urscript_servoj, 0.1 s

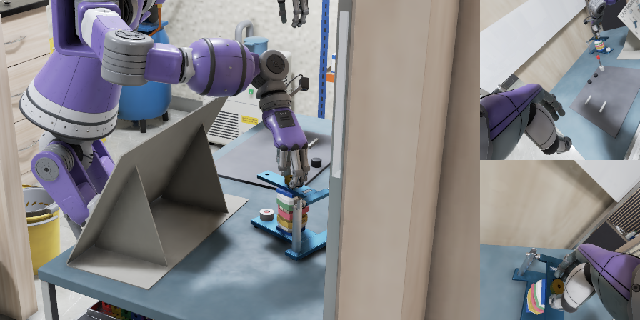R joints 109 66 -97 97 50 -85 98, 523 -430 138, 0 -1 -100, 47 -88 0, 33, tips 15 23 124, 24 70 125, 6 71 126, -10 42 60. L joints 82 72 -37 113 96 -79 -7, 448 265 292, 0 0 -100, -71 71 0, 39, tips 15 -20 124, 24 -73 125, 7 -74 126, -10 -41 66. Torso joints 467. Base. Camera 647 -1857 798, -15 90 -40, 99 16 0
servoj([1.8969, 1.1559, -1.6998, 1.6999, 0.8759, -1.4752, 1.7179]) # right
rq_move(169) # right
set_thumb([0.015, 0.023, 0.124]) # right
set_index([0.024, 0.070, 0.125]) # right
set_middle([0.006, 0.071, 0.126]) # right
set_ring([-0.010, 0.042, 0.060]) # right
servoj([1.4371, 1.2622, -0.6528, 1.9789, 1.6815, -1.3787, -0.1203]) # left
rq_move(152) # left
set_thumb([0.015, -0.020, 0.124]) # left
set_index([0.024, -0.073, 0.125]) # left
set_middle([0.007, -0.074, 0.126]) # left
set_ring([-0.010, -0.041, 0.066]) # left
set_torso([0.467])
set_base([0.000, 0.000, 0.0000])

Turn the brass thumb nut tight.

servoj([1.8781, 1.3026, -1.6799, 1.7610, 0.9066, -1.1319, 1.2455]) # right
rq_move(168) # right
set_index([0.024, 0.071, 0.125]) # right
set_middle([0.006, 0.072, 0.126]) # right
set_ring([-0.010, 0.041, 0.065]) # right
servoj([1.4379, 1.2615, -0.6531, 1.9791, 1.6800, -1.3795, -0.1197]) # left
set_index([0.024, -0.074, 0.125]) # left
set_middle([0.006, -0.074, 0.126]) # left
